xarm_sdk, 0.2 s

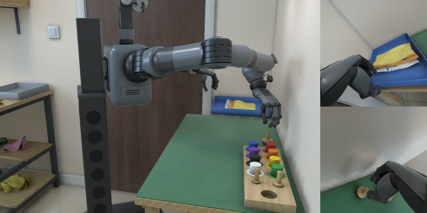R 549 -348 855, 0 0 -100, 7 -100 0, 28, tips 16 24 124, 26 69 125, 6 69 125, -13 40 67. L 571 244 876, 17 -1 -99, -99 4 -17, 37, tips 17 -20 124, 26 -73 125, 6 -73 125, -15 -73 121. Base. Camera -157 -1297 1220, 26 93 -26, 96 -27 -1
right.set_servo_cartesian([549.0, -347.7, 855.4, 179.9, -0.2, 4.0])
right.set_gripper_position(251)
right.move_thumb(16.4, 24.5, 123.9)
right.move_index(25.5, 69.3, 125.3)
right.move_middle(5.6, 69.4, 124.7)
right.move_ring(-13.1, 40.5, 66.7)
left.set_servo_cartesian([570.5, 244.1, 875.9, -170.5, 0.1, -92.4])
left.set_gripper_position(324)
left.move_thumb(16.8, -20.2, 123.7)
left.move_index(25.9, -73.2, 124.8)
left.move_middle(5.6, -73.5, 124.7)
left.move_ring(-14.9, -73.4, 121.0)
base.move(0.0, 0.0, 0.0)

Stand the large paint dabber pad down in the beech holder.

right.set_servo_cartesian([549.2, -348.1, 848.5, 179.9, -0.2, 4.0])
right.set_gripper_position(255)
right.move_thumb(17.1, 24.3, 123.9)
right.move_index(25.6, 68.4, 125.2)
right.move_ring(-13.2, 40.5, 66.8)
left.set_servo_cartesian([570.5, 244.1, 876.1, -170.5, 0.1, -92.4])
left.set_gripper_position(326)
left.move_thumb(16.9, -20.0, 123.8)
left.move_index(26.3, -73.2, 124.8)
left.move_middle(5.6, -73.6, 124.7)
left.move_ring(-15.3, -73.4, 121.0)
